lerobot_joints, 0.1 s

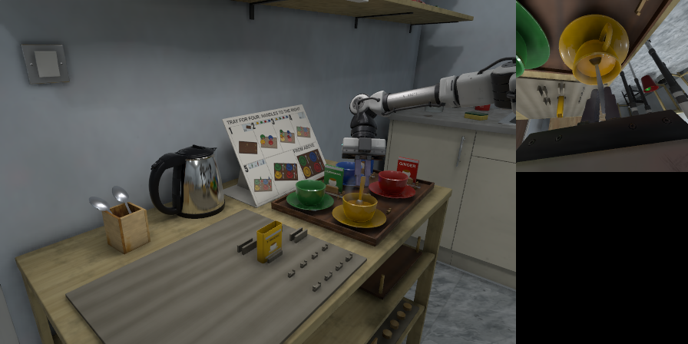R joints 56 98 -108 76 -48 95 55, 716 -122 128, -44 37 -82, -65 -76 0, 10. Torso joints 678. Base. Camera 114 521 461, 83 -45 -34, -48 -88 -1
{"j1.pos": 55.6, "j2.pos": 97.8, "j3.pos": -107.8, "j4.pos": 75.7, "j5.pos": -48.3, "j6.pos": 95.2, "j7.pos": 54.8, "grip.pos": 9, "t1.pos": 678.0, "forward.pos": 0.0, "left.pos": 0.0, "turn_left.pos": 0.0}

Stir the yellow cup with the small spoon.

{"j1.pos": 55.1, "j2.pos": 98.2, "j3.pos": -107.4, "j4.pos": 79.0, "j5.pos": -47.9, "j6.pos": 93.1, "j7.pos": 57.8, "grip.pos": 0, "t1.pos": 678.0, "forward.pos": 0.1, "left.pos": -0.1, "turn_left.pos": 0.0}
